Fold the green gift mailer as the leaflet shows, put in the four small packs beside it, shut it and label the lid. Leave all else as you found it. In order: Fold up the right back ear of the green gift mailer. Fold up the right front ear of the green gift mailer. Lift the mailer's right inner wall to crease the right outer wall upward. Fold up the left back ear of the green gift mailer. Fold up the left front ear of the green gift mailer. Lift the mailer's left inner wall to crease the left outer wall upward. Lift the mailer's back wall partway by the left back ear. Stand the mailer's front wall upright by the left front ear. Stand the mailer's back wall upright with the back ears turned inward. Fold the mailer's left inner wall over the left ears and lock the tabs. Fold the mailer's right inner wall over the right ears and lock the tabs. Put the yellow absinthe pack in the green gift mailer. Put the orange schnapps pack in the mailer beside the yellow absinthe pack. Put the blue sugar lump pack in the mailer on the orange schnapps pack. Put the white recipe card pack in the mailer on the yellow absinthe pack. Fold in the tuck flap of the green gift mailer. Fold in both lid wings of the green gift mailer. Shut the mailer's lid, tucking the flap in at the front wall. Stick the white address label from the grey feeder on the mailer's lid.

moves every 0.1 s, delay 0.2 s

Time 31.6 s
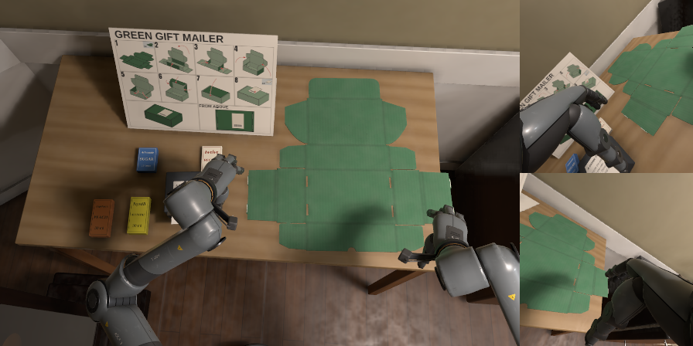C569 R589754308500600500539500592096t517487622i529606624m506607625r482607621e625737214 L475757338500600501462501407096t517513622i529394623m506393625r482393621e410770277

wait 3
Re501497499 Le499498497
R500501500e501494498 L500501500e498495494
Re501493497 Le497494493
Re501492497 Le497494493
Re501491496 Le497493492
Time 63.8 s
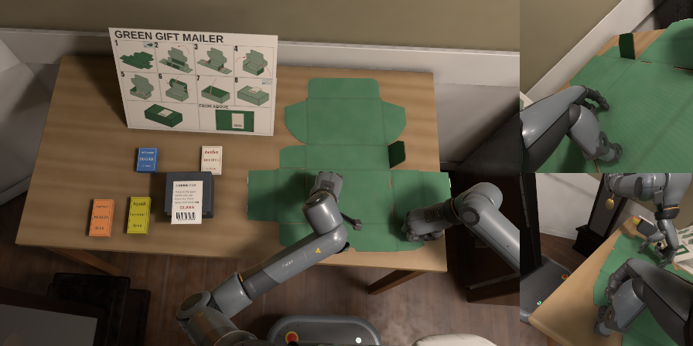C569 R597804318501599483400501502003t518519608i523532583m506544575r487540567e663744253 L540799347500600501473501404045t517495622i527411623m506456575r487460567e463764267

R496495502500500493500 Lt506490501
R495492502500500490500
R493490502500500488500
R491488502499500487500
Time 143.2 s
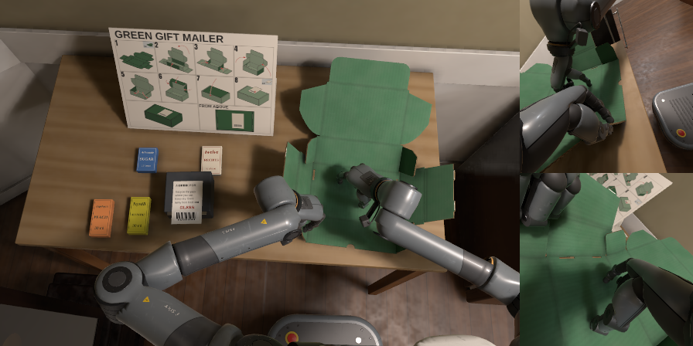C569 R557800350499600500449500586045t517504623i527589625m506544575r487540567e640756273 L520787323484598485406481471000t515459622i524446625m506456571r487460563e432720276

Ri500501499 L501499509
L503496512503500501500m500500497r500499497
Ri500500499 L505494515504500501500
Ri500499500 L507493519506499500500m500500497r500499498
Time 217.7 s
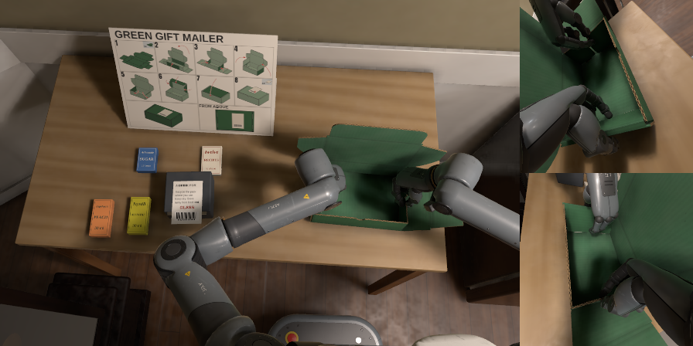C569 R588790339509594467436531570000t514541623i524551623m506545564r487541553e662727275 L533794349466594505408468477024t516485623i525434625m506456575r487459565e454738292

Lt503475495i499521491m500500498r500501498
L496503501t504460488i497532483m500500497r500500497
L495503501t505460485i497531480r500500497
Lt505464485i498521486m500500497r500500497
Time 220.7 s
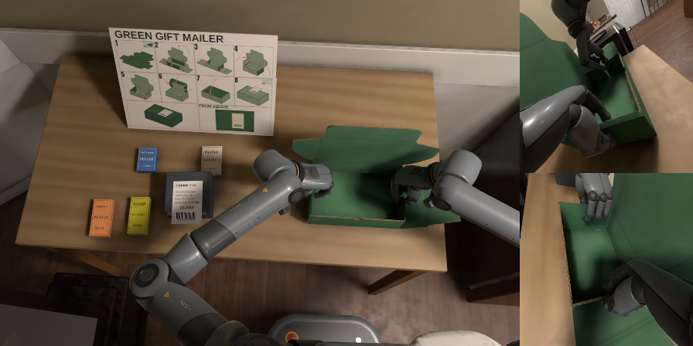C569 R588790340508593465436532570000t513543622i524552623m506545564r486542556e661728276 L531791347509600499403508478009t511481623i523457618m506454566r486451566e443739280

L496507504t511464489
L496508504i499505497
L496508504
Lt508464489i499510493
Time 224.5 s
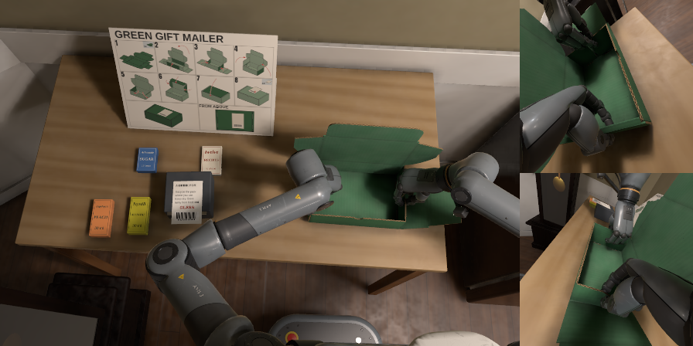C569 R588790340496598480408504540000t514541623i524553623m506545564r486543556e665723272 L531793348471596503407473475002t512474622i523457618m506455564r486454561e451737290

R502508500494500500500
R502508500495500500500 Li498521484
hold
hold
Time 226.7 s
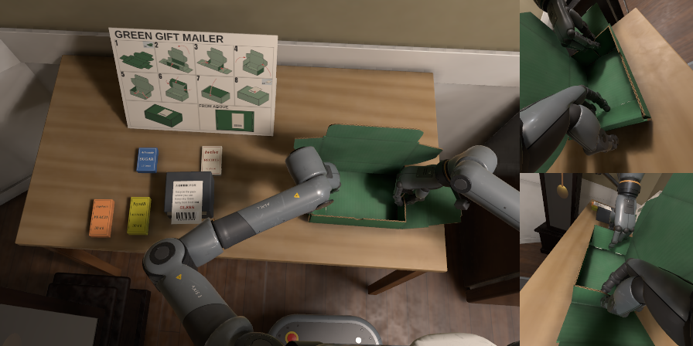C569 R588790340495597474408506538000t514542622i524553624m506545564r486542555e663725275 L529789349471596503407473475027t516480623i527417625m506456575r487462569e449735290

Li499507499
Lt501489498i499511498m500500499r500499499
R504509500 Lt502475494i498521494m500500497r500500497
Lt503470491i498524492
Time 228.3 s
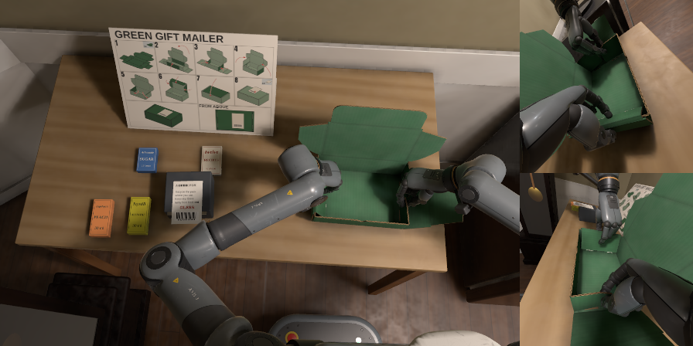C569 R589789339484594471419504558000t514543622i524553624m506545564r486543556e667723269 L532788349481598502405482475010t516471623i525433625m506456568r487459560e448736288

Li500500499r500500502
Lm500500502
Lr500501502
Ri499486494 Lt501500500i500501500
R500500500
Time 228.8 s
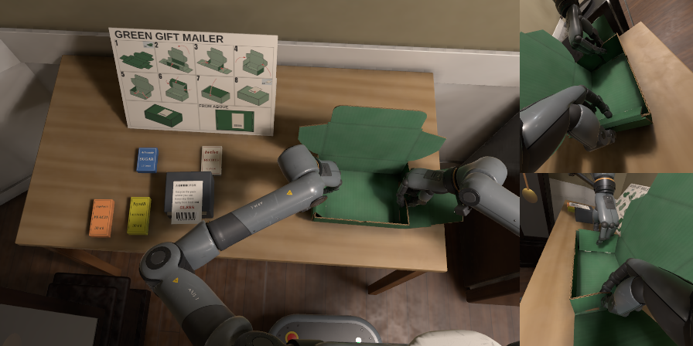C569 R589789339483594472420504560000t514543622i524553624m506545564r486543556e667723269 L531788349481598502405482475010t516471623i525433624m506456572r487459564e448736288

Lm500500501
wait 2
Rt503506498i500493497
R501500500t501500500i500499500
Rt500499500i500501500
Rt500499500i500502500
Rt500498500i500502500
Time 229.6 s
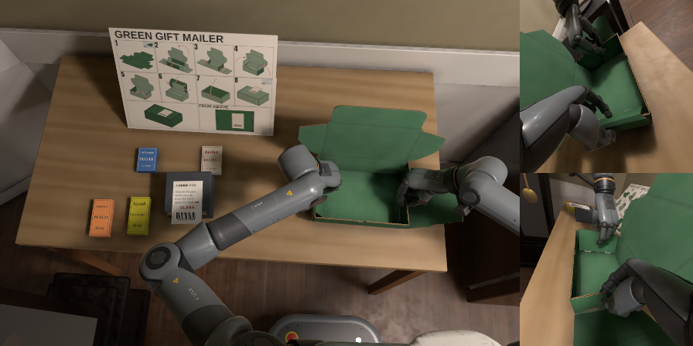C569 R589789339483594472420504560000t513542622i524554624m506545564r486543556e667723269 L531788349481598502405482475010t517471623i525433624m506456573r487460565e448736288

Rt500497500i500503500
Rt502488500i501509500m500499504r500499504
Rt503487501i501509500m500499507r500499505
Rm500499507r500499505
Ri500503501m500500506r500499506
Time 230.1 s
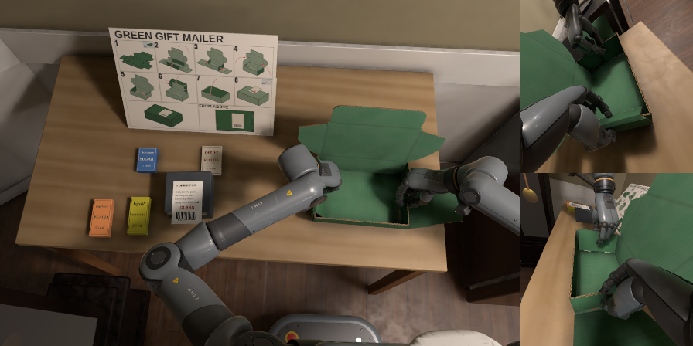C569 R589789339483594471420504560000t513537622i525558624m506544564r486542557e667723269 L531788349481598502405482475010t517471623i525433624m506456573r487460565e448736288

Rm500500504r500499505
Rt501499500m500500503r500499504
R500498501
R501495504499500500500m500500501r500500501
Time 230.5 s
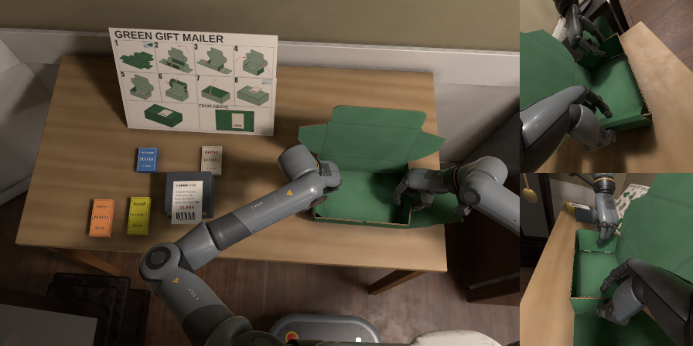C569 R589789339483594471420504560011t516527623i525565625m506544573r487541564e667723269 L531788349481598502405482475010t517471623i525433624m506456573r487460565e448736288

R502493507497500500500
R502493510496500500500
R502495510
R501500508498500501500
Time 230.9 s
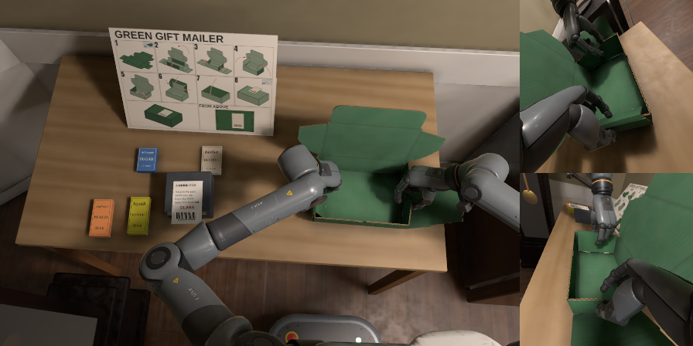C569 R590787340483594469420505560011t517527623i525565625m506543574r487540566e667722270 L531788349481598502405482475010t517471623i525433624m506456573r487460565e448736288

R500504505
R499506501
R500507499
R500510498r500500501
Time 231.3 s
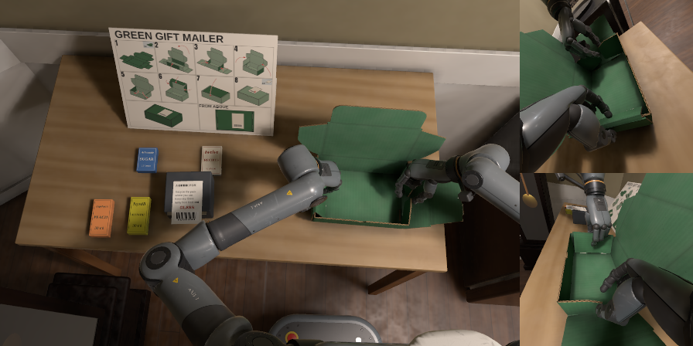C569 R590787344482592466420506560011t517527623i525565625m506543574r487540566e665724273 L531788349481598502405482475010t517471623i525433624m506456573r487460565e448736288

R500511497
R500511496r500500503
R500511496
R499510496
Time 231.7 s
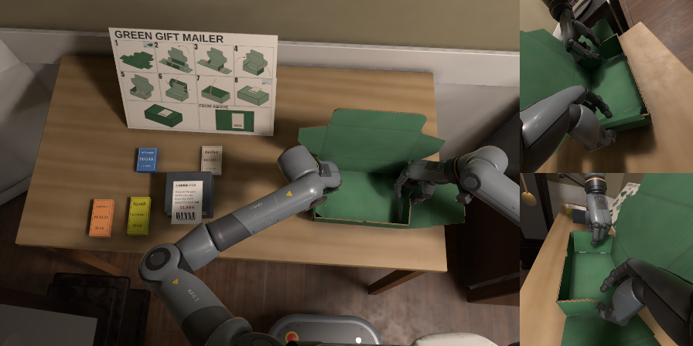C569 R589788343482593468420505560011t517527623i525565625m506543575r487540564e665724272 L531788349481598503405482475010t517471623i525433624m506456573r487460565e448736288

R500510496r500501503
R500510496497500500500
R500509496r500502504
R500508497
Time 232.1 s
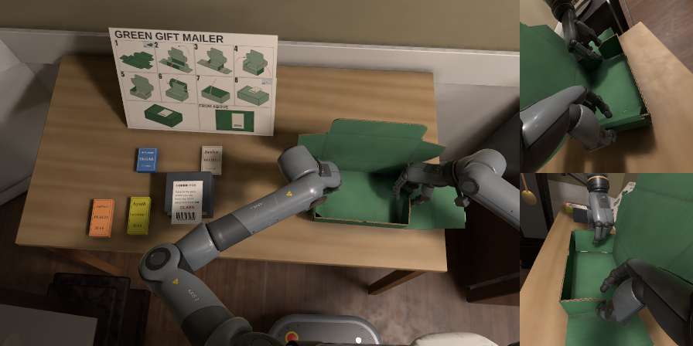C569 R589789342482593469420505560011t517527623i525565625m506543575r487539565e665724272 L531788349481598502405482475010t517471623i525433624m506456573r487460565e448736288

R500508497r500502504
hold
Rr500501504
hold
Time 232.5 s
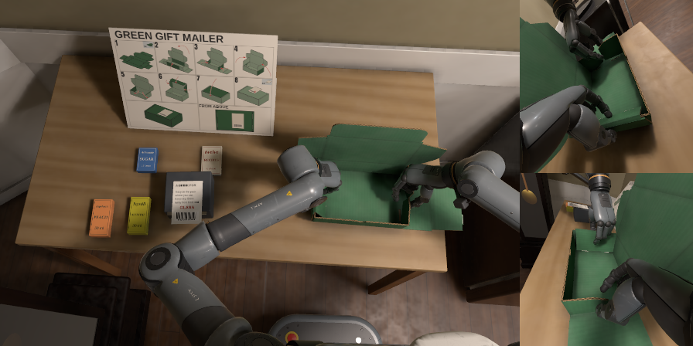C569 R589789341483594469420505560011t517527623i525565625m506543575r487540566e665724271 L531788349481598502405482475010t517471623i525433624m506456573r487460565e448736288

hold
Rt501506501i499493499r500501503
Rt501508500i499493498
Rt501509500i499493498
Rt502511498i499493497
Rt502513497i499493497
Rt503514496i500493497r500500502
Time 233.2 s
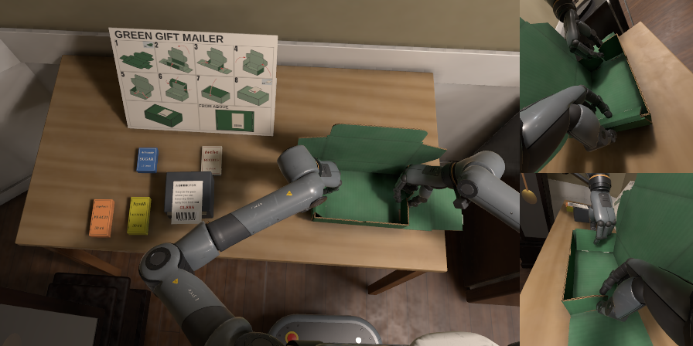C569 R589789341483594469420505560002t518533624i525559623m506543575r487541566e665724271 L531788349481598502405482475010t517471623i525433624m506456573r487460565e448736288

Rt503513496i500493497
Rt503514496
Rt503514495
Rt503515495
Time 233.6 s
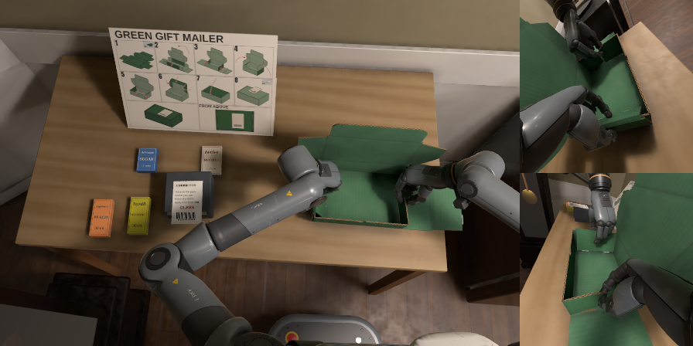C569 R588789341483594469420505559000t519540623i524555622m506543575r487541566e665724271 L531788349481598502405482475010t517471623i525433624m506456573r487460565e448736288

R501507499t503516494r500500501
Rt504516493
hold
Rt502504498
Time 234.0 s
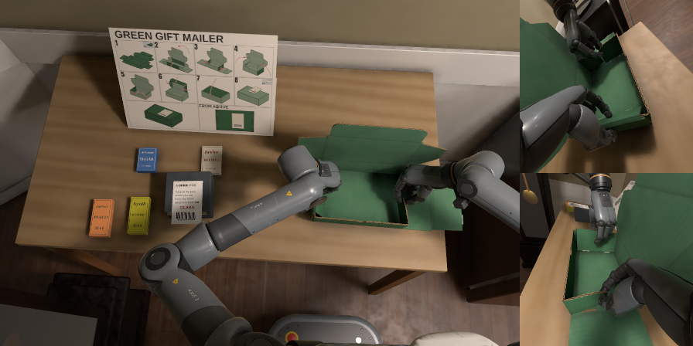C569 R588789341483593468420505559000t519542623i524556622m506543575r487541566e665725272 L531788349481598502405482475010t517471623i525433624m506456573r487460565e448736288

Rt502504498
L500500500
Rt503508497
Rt503511497
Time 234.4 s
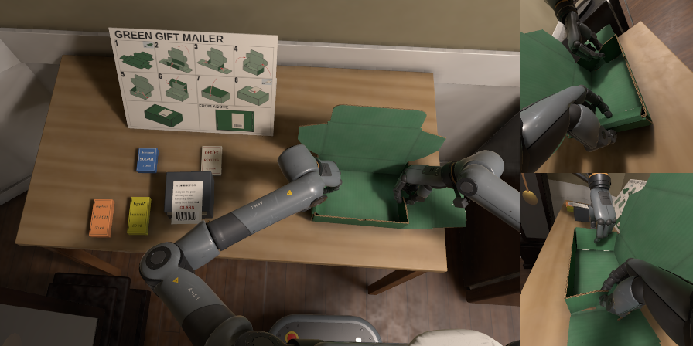C569 R589791341483593467420506559000t518543622i524557622m506543575r487541567e665725272 L531788349481598502405482475011t517472623i525433624m506456573r487460565e448736288

R500502498501500499500t503510497
R501501498505501497500
R502501499508501496500
R502501499509501496500
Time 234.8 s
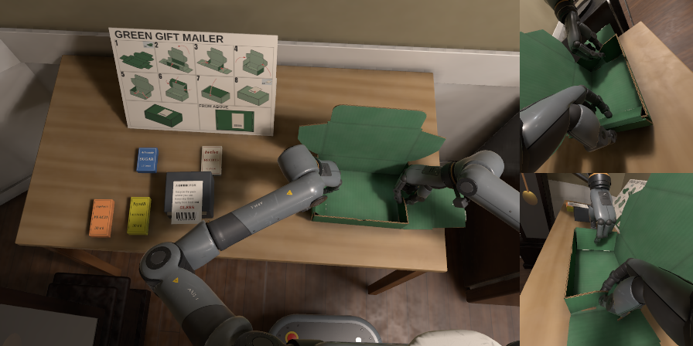C569 R589790341483593467420506559000t518543622i524557622m506543575r487541567e665725272 L531788349481598502405482475011t517472623i525433624m506456573r487460565e448736288

R502501499509501496500
R501500500509501496500e505492494
R501500500507500496500
hold
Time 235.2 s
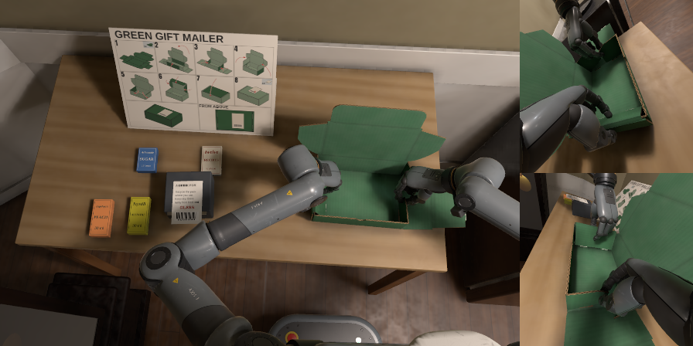C569 R590790341488597479421503561000t519543622i524557622m506543575r487541567e667723268 L531788349481598502405482475011t517472623i525433624m506456573r487460565e448736288

R500501500501500500500 Lt500499500
hold
hold
Rt499505498i500498500m500500499r500500499 Li500500501
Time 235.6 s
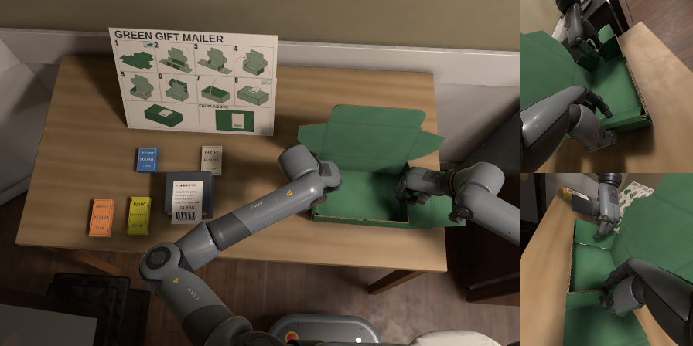C569 R590790342491599485421502561000t519543622i524557622m506543575r487541567e668721267 L531788349481598502405482475011t517472623i525433624m506456573r487460565e448736288

Rt500515494i499489496m500500497r500500497
Rt502523489i498480491
Rt504522489m500500497r500500497
Rt505522490i498480490m500500497r500500497 Li500501499
Rm500500497r500500497
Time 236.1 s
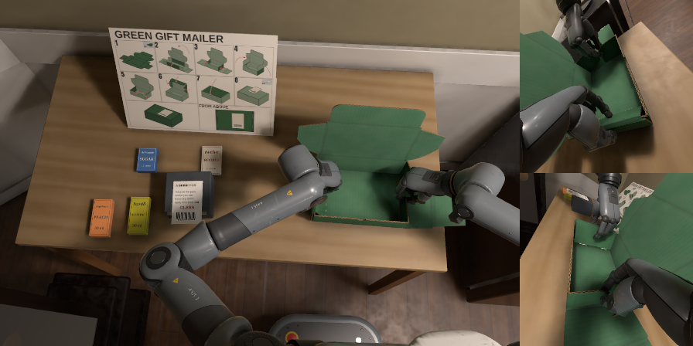C569 R590790342491599486421502561000t516545622i524556623m506544572r487541564e668721267 L531788349481598502405482475012t517473624i525432625m506456573r487460565e448736288

R501502500i498480490m500500497r500500497
R502503501m500500497r500500497
R502504502
R501504502t506521489i498479489m500500497r500501497
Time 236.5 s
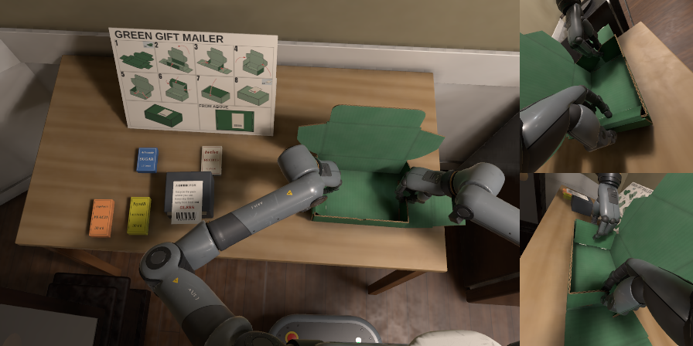C569 R590790342491599486421502561000t516546622i524556623m506544569r487541561e668721267 L531788349481598502405482475012t517472624i525432625m506456573r487460565e448736288

R501503501
hold
R501502500t507521489m500501498r500501499
hold
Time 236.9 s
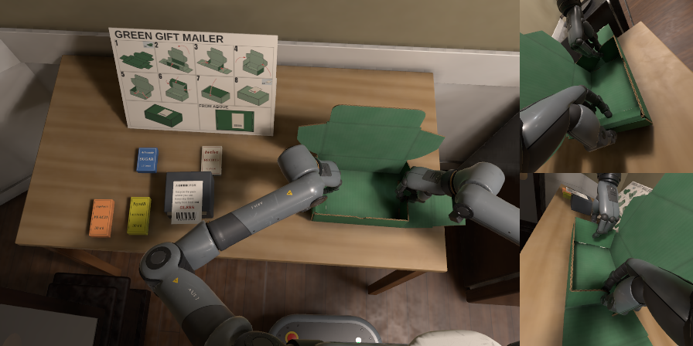C569 R591791342491599486421502561000t516546622i524556623m506544565r487542557e668722268 L531788349481598502405482475012t517472624i525432625m506456573r487460565e448736288

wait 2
Lt501494499i499505499
L499500501t502488497i499511497m500500498r500499498
L498500501t502481494i498518494m500500497r500500497
L498500500t502481494i498517494m500500497r500500497
L498500499t503480493i499517494m500500497r500500497
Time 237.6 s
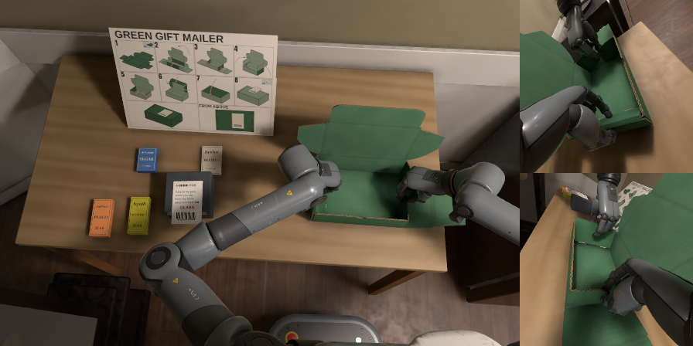C569 R591791342491599486421502561000t516546622i524556623m506545563r486542556e668722267 L531788349481598502405482475009t517471623i525435624m506456573r487460565e448736288

L498500499499500499500t503478491i498520492m500500497r500500497
L498500500t504475490i498524490m500500497
Rt508521490 L498500500500501499500t504472488i498527487m500500497r500499497
Lt505470485i498531484m500500497
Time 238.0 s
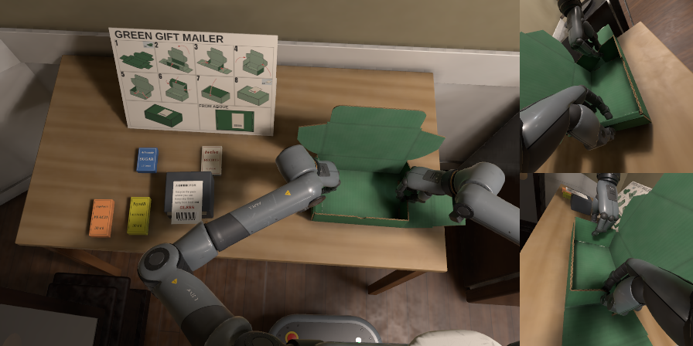C569 R591791342491599486421502561000t516546622i524556623m506545563r486542556e668722267 L530788349481598502405482475002t517466622i525438623m506456569r487460561e447736287

L500500500500500500500t505467482i497534480m500500497
L500500500r500499499
Lt506465482i497536479m500499498r500499499
Lr500499499
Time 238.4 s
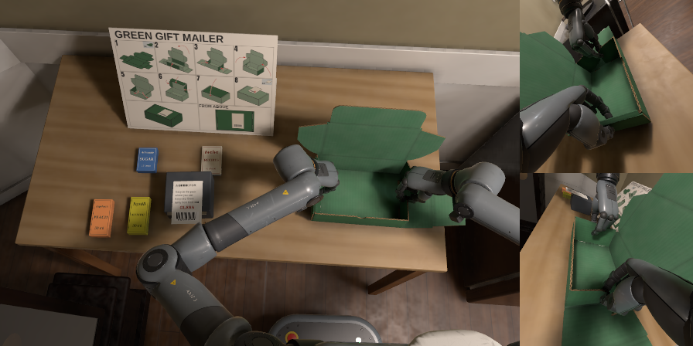C569 R591791343491599486421502561000t517545622i524556623m506545563r486542556e668722267 L530788349483598502405484475000t516464622i525438624m506456565r487459558e447736286

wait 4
L500500499
L499499498
L499499498
Rt508522489i498478489
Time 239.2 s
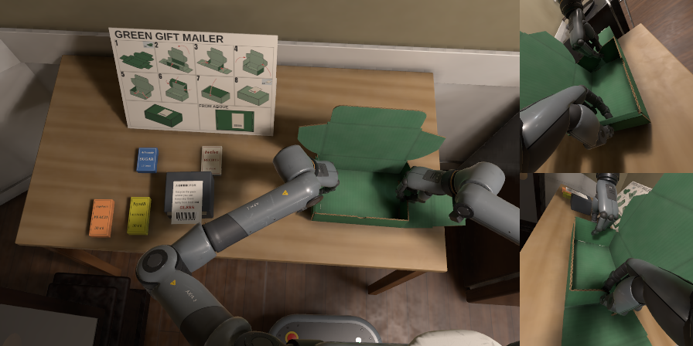C569 R591791343491599486421502561000t517545622i524556623m506545563r486542556e668722268 L530788349483599502405484475000t516463622i525439623m506455563r486457557e446736286

hold
hold
L499500500499501497500
L499499500499501493500
L498499499499500492500
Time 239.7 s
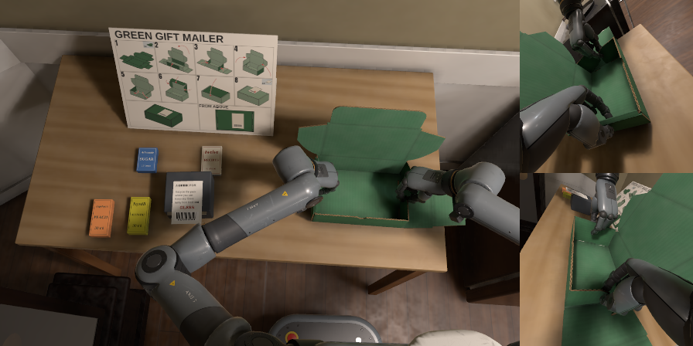C569 R591791343491599486421502561000t517545622i524556623m506545563r486542556e668722267 L530788348483599502404484475000t516463622i525439623m506455563r486457557e446736286

L498499499499500492500
L499498500499501492500
R500502500 L499499500499501492500
L499499500500500495500
